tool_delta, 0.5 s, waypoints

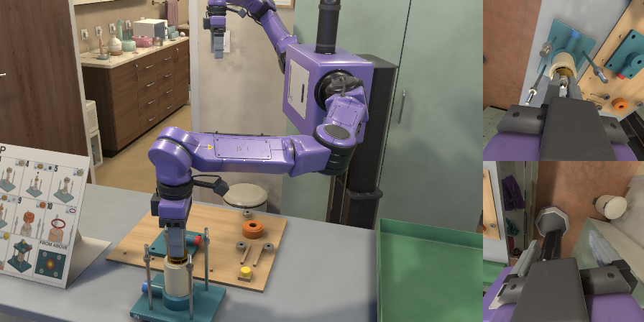R -79 277 1538, 0 100 0, -18 0 98, 94. L -116 522 732, 0 100 0, 4 0 100, 18. Base. Camera 676, 1 41 91, 100 -3 0

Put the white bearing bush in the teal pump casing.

R500500500 L500500499500500500550 B500500500
